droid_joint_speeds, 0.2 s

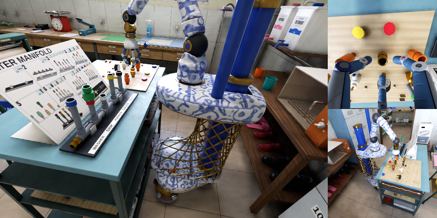R joints 42 24 22 117 -13 42 -69, 426 -160 909, -1 0 -100, 54 84 0, 56, tips 0 -36 147, 31 18 147, -31 18 147. Torso joints 523. Base. Camera 99 754 1235, 9 -81 -58, -99 -16 6

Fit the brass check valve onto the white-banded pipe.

[-0.02, 0.04, -0.01, 0.00, -0.02, -0.04, 0.02, 0.63, 0.000, 0.010, 0.004, -0.013, -0.008, 0.000, 0.013, -0.007, 0.000, 0.000, 0.000, 0.000, 0.00]
